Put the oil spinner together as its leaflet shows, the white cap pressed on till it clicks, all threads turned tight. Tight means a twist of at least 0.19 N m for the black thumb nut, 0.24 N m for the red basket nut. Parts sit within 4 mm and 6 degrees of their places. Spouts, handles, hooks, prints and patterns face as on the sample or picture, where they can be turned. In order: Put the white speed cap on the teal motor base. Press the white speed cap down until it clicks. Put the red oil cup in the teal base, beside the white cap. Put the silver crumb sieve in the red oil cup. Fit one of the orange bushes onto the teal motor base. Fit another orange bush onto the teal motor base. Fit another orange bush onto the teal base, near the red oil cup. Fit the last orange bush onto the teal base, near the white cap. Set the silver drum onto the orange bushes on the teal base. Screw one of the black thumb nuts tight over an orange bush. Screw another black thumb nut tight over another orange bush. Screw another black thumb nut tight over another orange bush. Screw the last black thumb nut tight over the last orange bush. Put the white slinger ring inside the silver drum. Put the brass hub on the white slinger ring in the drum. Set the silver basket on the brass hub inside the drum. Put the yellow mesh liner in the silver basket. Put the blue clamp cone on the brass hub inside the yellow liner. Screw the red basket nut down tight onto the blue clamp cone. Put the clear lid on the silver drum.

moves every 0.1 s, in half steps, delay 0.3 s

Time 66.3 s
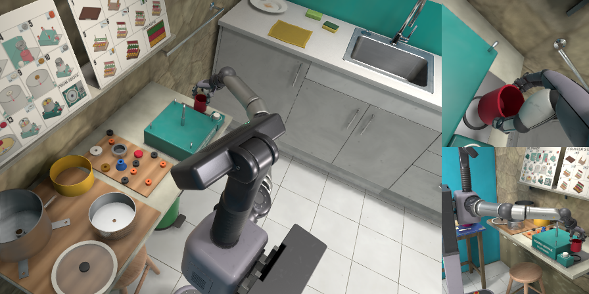C548 R516729521500600500425500566051t514506604i521569605m505570605r491536548e564682439

R501510499
R501524499
R500536497
R500550497e499526504
R500556497
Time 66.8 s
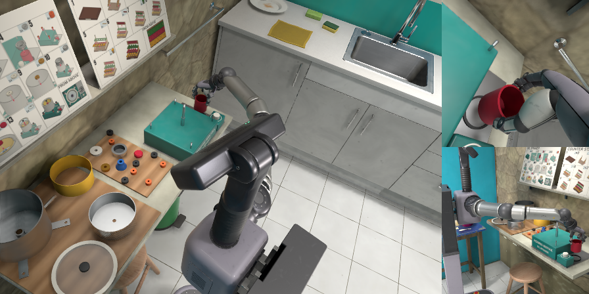C548 R516729521500600500425500566051t512506604i521569605m505570605r491536548e564682439

R500554497
R500544497
R499528496
hold
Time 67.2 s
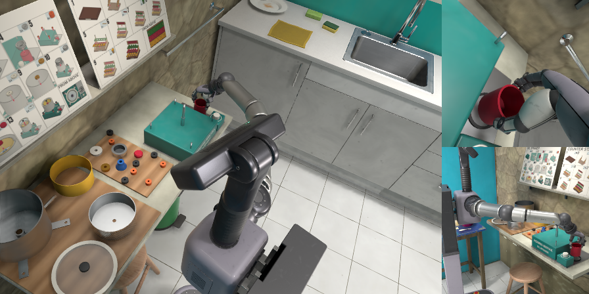C548 R516735521500600500425500566051t512506604i521570605m505570605r491536548e564685439

hold
hold
hold
hold
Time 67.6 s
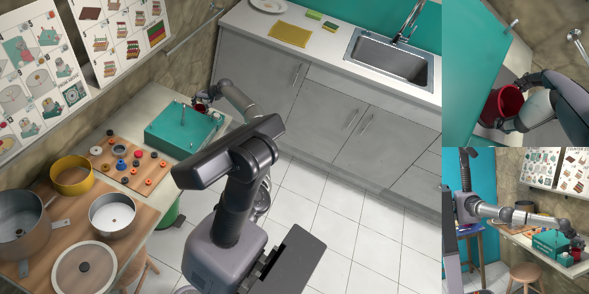C548 R516742521500600500425500566051t512506604i521569605m505570605r491536548e564687440

R499498499t501506500i499497500m500497499
R499496499t500502500i500499500m500499500
Rt500499500i500501500m500501500
R500492497t500498500i500502500m500502500
R500478497t500497500i500504500m500504500
R496462496t500496500i500504500m500505500
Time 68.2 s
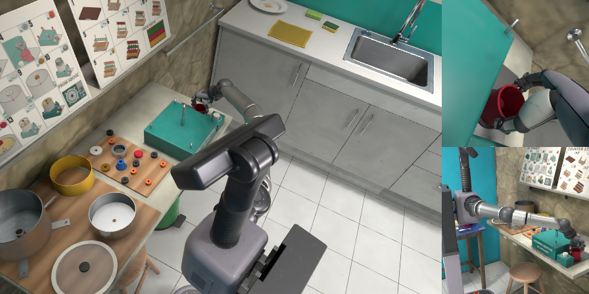C548 R516742521500600500425500566052t512506604i520570605m505570605r491536548e564687440

R482444496t500493500i500510500m500509500r500499503
R463436495500498500500r500499504
R432436490m500505500r500499505
R404442485500496500500r500499504
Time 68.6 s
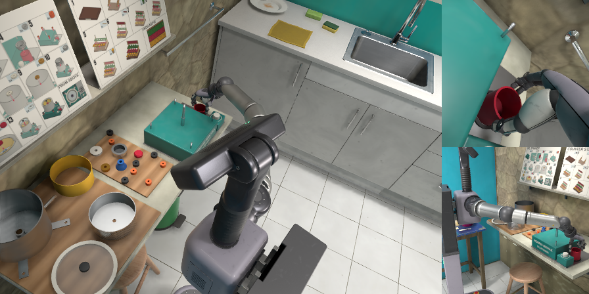C548 R516739521500600500425500566060t512502604i521574605m505575605r491536548e564687440

R381454477500496500500r500499504
R369466469500496500500i499500500
R366478460500494500500
R365488450
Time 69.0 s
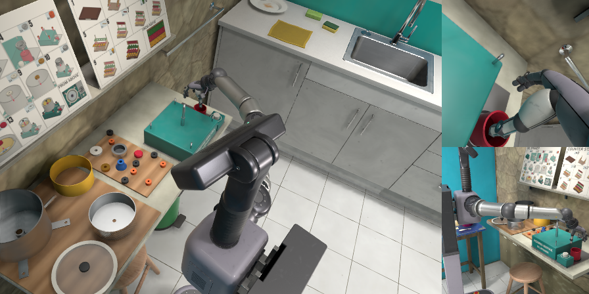C548 R507731520500600500424500565072t512497604i521582605m505581605r491534553e559683440

R369496440500494500500
R373504430e449492495
R380508420501494501500
R388514412501494501500
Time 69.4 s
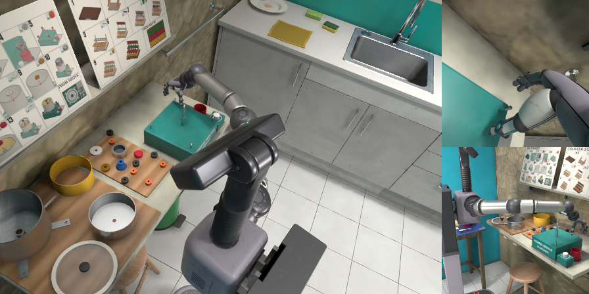C548 R484727514500600500423500563072t512497604i520582605m505581605r491534555e547679440

R396520403501494501500
R405524394500494500500
R413528386500494500500
R423532381500494500500e479478491
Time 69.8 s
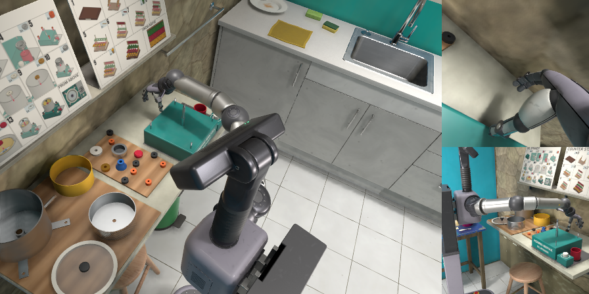C548 R465728502500600500421500561072t512497604i520582605m505581605r491534555e540678440

R434536375e479478491
R441538374500496500500
R452542374500496500500
R459542378500496500500
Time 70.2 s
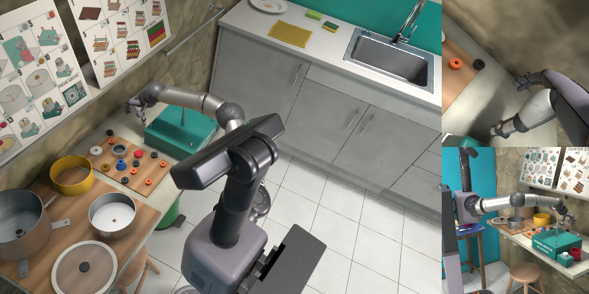C548 R453732487500600500419500559072t512497604i520582605m505581605r491534555e536674438

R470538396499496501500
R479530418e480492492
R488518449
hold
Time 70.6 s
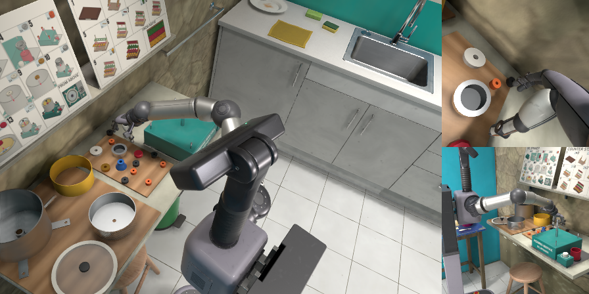C548 R443740466500600501418500557072t512497604i520582605m505581605r491534555e532670436

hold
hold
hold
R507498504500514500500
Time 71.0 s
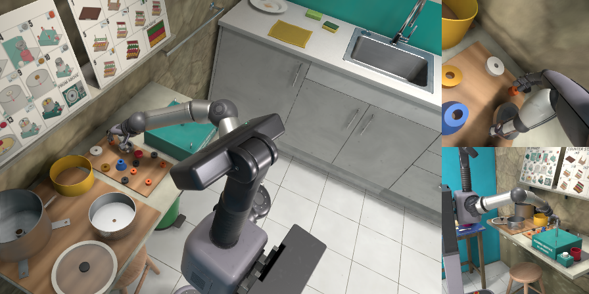C548 R441743458499600500417500556072t512497604i520582605m505581605r491534555e529668435

R514498511500528500500
R520498517500540500500
R524498518500546500500
R524498518501548499500
R522498518501546499500
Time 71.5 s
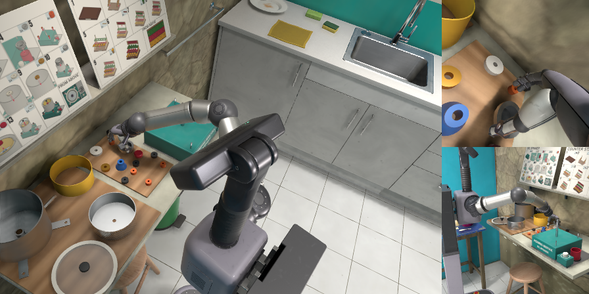C548 R442743458500600500420500560072t512497604i520582605m505581605r491534555e529668434

R516498512501534499500
hold
hold
hold
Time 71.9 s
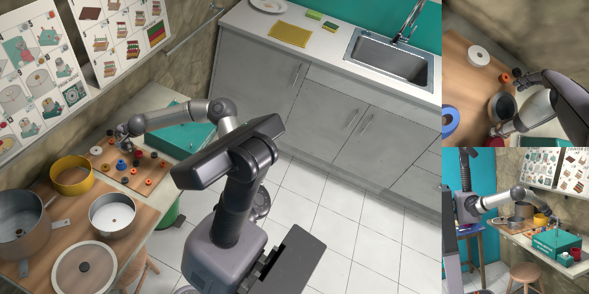C548 R445743461500600500435500576072t512497604i520582605m505581605r491534555e528666433

hold
hold
hold
hold
hold
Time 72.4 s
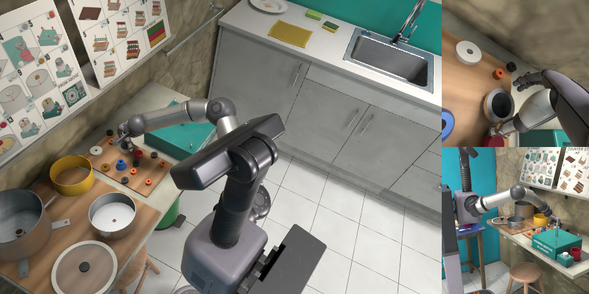C548 R447743463500600500445500583072t512497604i520582605m505581605r491534555e527665433

hold
R500508497t500505500i500494500m500495500
R500518497
R500528497t500505500i500495500m500495500
R500528497t500505500i500494500m500495500
R501522499t500505500i500494500m500495500e499514504
Rt500505500i500495500m500495500e503512506
Rt500504500i500495500m500495500
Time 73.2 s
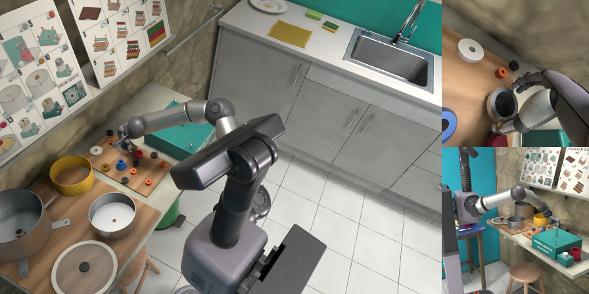C548 R447746463500600500445500583062t512502605i520576605m505576605r491534555e526666433

Rt500499500i501500500m500495500
Rt500503500i500499500m500499500
Rt500508500i500497500m500498499r500500498
Rt500510500
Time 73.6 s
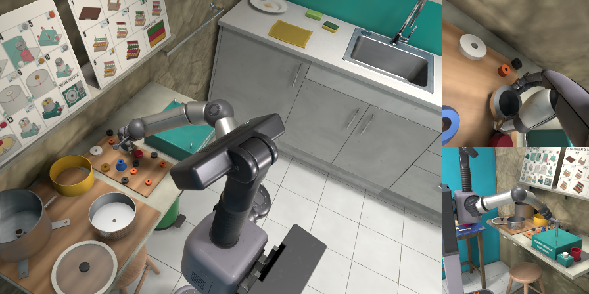C548 R447748463500600500445500583054t513505604i520571605m505572605r491534555e526668433

Ri500496500m500497499r500500497
Rm500496500
Rr500500498
R501490504t501508500i499495500r500500498
R503476517500498500500
R509456537r500500498
R517434558500496500500
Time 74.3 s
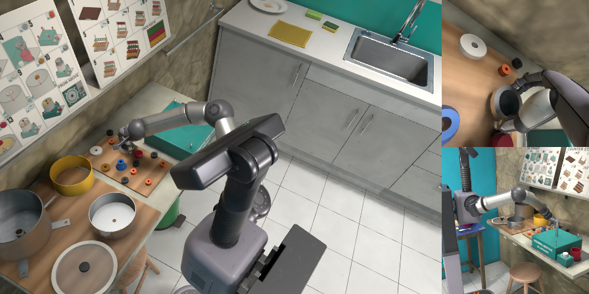C548 R447748463500600500445500583052t512506604i520571605m505571605r491534552e526668434

R528418574501494501500
R538408587501492501500i500496500r500501499
R551408591500492500500
R563412594500490500500e562504513
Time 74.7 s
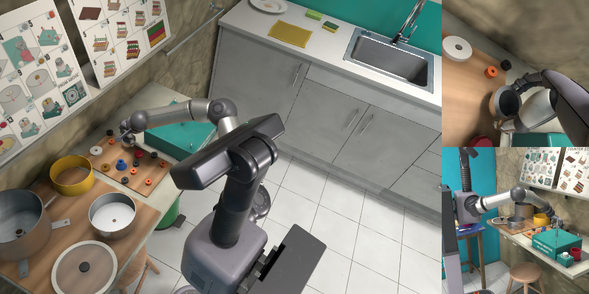C548 R448744468500600500444500583052t513506605i520570605m505571605r491534550e528667434

R575418589500490500500e567510514
R588426585500490500500r500501499
R599434579500490500500
R607442573500488500500
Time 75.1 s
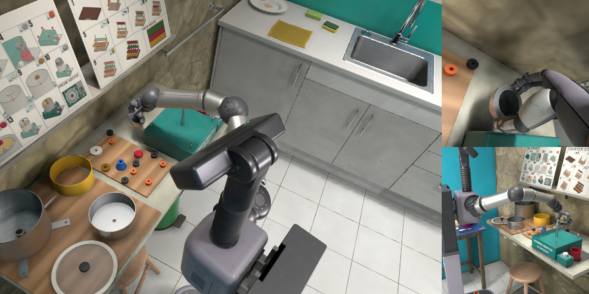C548 R456728484500600500440500580052t513506605i520570605m505571605r491535549e537665436

R616456567501488499500
R624466564501488499500
R628482560501488499500
R630498558500488500500
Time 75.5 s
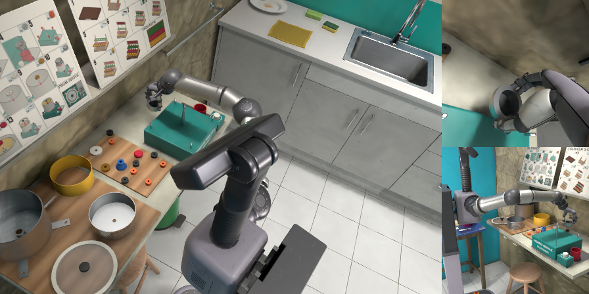C548 R472718497500600500435500576052t513506605i520570605m505571605r491536548e548667437

R627516558500488500500
R621534559500490500500
R614552557501490499500
R601568556501490499500
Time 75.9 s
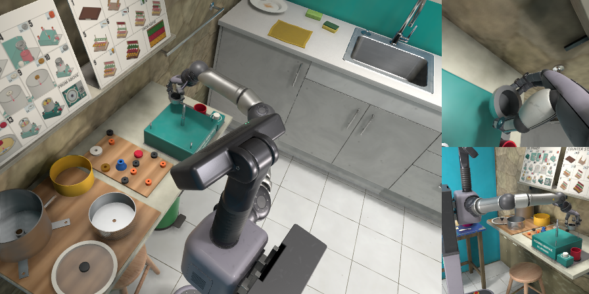C548 R492715507500600500430500572052t513506605i520570605m505571605r491536548e560671438

R583572549501492499500
R560566538
R539548526
R521528512501498499500
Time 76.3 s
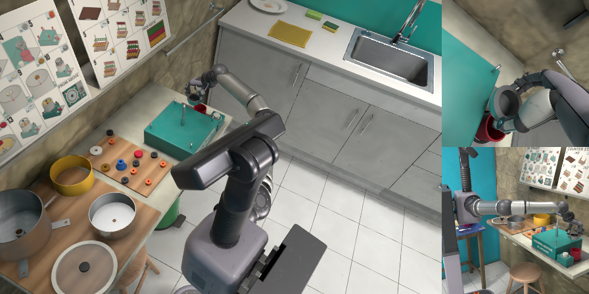C548 R510724516500600500426500568052t513506605i520570605m505571605r491536548e566677438

hold
hold
hold
hold
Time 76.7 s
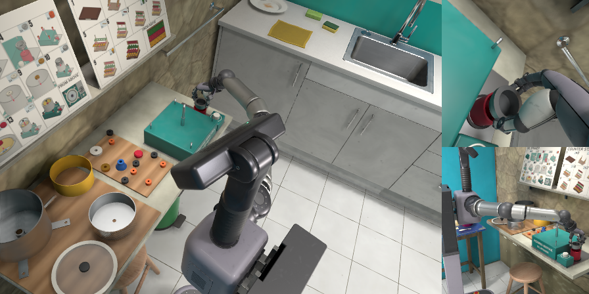C548 R516732521500600500425500567052t513506605i520570605m505571605r491536548e565681439

R497502500
R496508501
R496518501
R497526500
R499530499
R500528497
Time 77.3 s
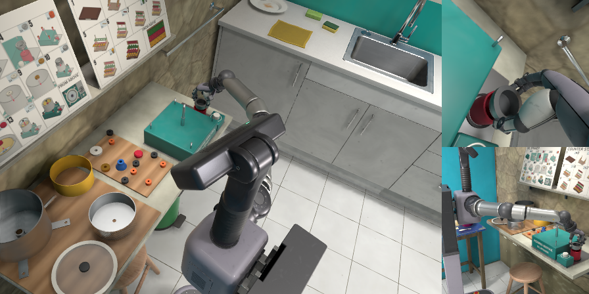C548 R516732521500600500425500566052t513506605i520570605m505571605r491536548e564681439

hold
R499508496500500503500
hold
hold
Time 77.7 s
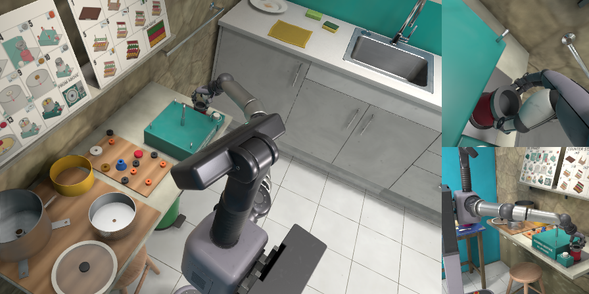C548 R516737521501600500425500566052t513506605i520570605m505571605r491536548e563683440

R500498497500500500500
hold
Rt500504500i500498500m500498500
R500496497t501500500i500499500m500499500
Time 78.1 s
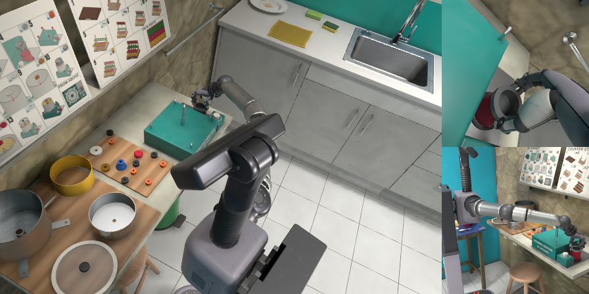C548 R516738521499600500425500566052t513506605i520570605m505571605r491536548e563684440

R500494497t500498500i500502500m500502500
Rt500497500i500503500m500503500
R496488490500498500500t500497500i500504500m500504500
R491480478500496500500i500504500m500504500r500500501
R482462458500494500500t500499500r500499504e544490486
R475440437500492500500e558488483
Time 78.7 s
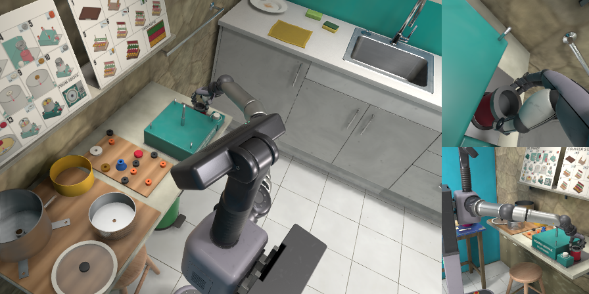C548 R516738521500600500425500566055t513504604i520572605m505572605r491536548e563683440

R466420420500488500500r500499504e563492480
R463408409500486500500t500501500r500499504e559492479
R459404402500484500500
R457406398500484500500
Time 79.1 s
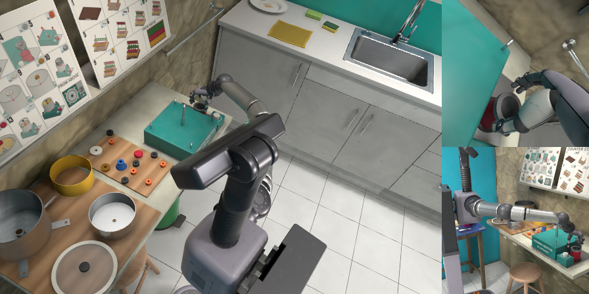C548 R514735518500600500424500565062t513502604i520576605m505576605r491535550e568682438

R454412392500484500500
R451420386500484500500
R448438384500482500500
R447458382500482500500
